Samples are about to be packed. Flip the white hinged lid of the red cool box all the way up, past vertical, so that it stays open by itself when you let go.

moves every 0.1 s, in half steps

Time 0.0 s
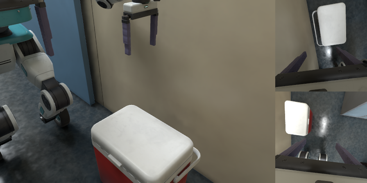C533 R431557365500600500429500430128e359500347 L503581447500600500429500429128e465542505

hold
L499510487501504496500e502496502
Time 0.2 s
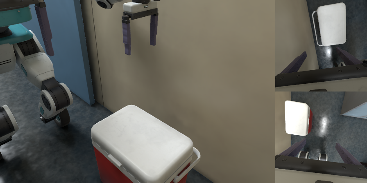C533 R431557365500600500429500430128e359500347 L503582447500600500429500430128e465542506

L499526467500510490500e507490504
L499540449500516484500e506492499
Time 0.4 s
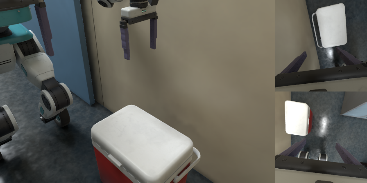C533 R431557365500600500429500430128e359500347 L503585442505600500426504433128e466541506

L496550436499522477500e497506487
L493554431498524475500
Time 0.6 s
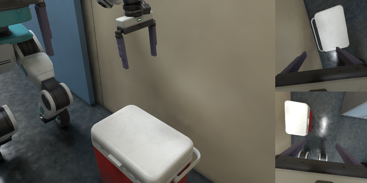C533 R431557365500600500429500430128e359500347 L503591435515599499421511440128e466541504

L491552432496524474500
L490550434496524474500
